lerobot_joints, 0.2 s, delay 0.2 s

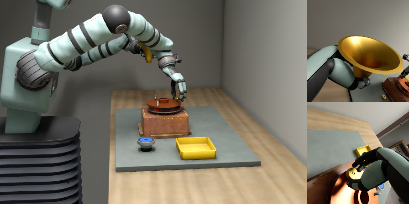R joints 132 36 -119 86 -112 103 -81, 569 -124 984, 0 0 -100, 39 -92 0, 27, tips 12 21 104, 21 60 105, 5 60 105. L joints 17 75 13 106 140 -57 50, 498 304 1078, 0 -95 -31, -100 0 0, 28, tips 13 -18 104, 20 -58 105, 6 -59 105. Torso joints 187. Base. Camera 349 -1661 1363, 8 97 -25, 100 -9 -1
{"right_j1.pos": 132.2, "right_j2.pos": 36.3, "right_j3.pos": -118.7, "right_j4.pos": 86.2, "right_j5.pos": -111.5, "right_j6.pos": 103.0, "right_j7.pos": -80.5, "right_grip.pos": 33, "right_thumb_x.pos": 12.1, "right_thumb_y.pos": 20.8, "right_thumb_z.pos": 103.9, "right_index_x.pos": 21.3, "right_index_y.pos": 60.1, "right_index_z.pos": 105.2, "right_middle_x.pos": 5.2, "right_middle_y.pos": 60.0, "right_middle_z.pos": 104.7, "left_j1.pos": 16.9, "left_j2.pos": 74.6, "left_j3.pos": 13.2, "left_j4.pos": 106.1, "left_j5.pos": 140.0, "left_j6.pos": -56.6, "left_j7.pos": 50.3, "left_grip.pos": 34, "left_thumb_x.pos": 13.2, "left_thumb_y.pos": -18.5, "left_thumb_z.pos": 104.3, "left_index_x.pos": 20.0, "left_index_y.pos": -58.2, "left_index_z.pos": 105.2, "left_middle_x.pos": 5.6, "left_middle_y.pos": -59.4, "left_middle_z.pos": 105.0, "t1.pos": 187.3, "forward.pos": 0.0, "left.pos": 0.0, "turn_left.pos": 0.0}

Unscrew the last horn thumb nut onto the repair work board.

{"right_j1.pos": 126.8, "right_j2.pos": 22.3, "right_j3.pos": -127.2, "right_j4.pos": 52.9, "right_j5.pos": -99.0, "right_j6.pos": 133.8, "right_j7.pos": -72.5, "right_grip.pos": 29, "right_thumb_x.pos": 14.7, "right_thumb_y.pos": 24.1, "right_thumb_z.pos": 102.9, "right_index_x.pos": 21.4, "right_index_y.pos": 59.9, "right_index_z.pos": 105.2, "right_middle_x.pos": 5.2, "right_middle_y.pos": 60.5, "right_middle_z.pos": 104.7, "left_j1.pos": 17.0, "left_j2.pos": 74.7, "left_j3.pos": 13.1, "left_j4.pos": 106.2, "left_j5.pos": 139.9, "left_j6.pos": -56.5, "left_j7.pos": 50.4, "left_grip.pos": 16, "left_thumb_x.pos": 14.9, "left_thumb_y.pos": -31.6, "left_thumb_z.pos": 101.2, "left_index_x.pos": 19.5, "left_index_y.pos": -51.3, "left_index_z.pos": 104.2, "left_middle_x.pos": 5.1, "left_middle_y.pos": -53.6, "left_middle_z.pos": 103.2, "t1.pos": 187.3, "forward.pos": 0.0, "left.pos": 0.0, "turn_left.pos": 0.0}
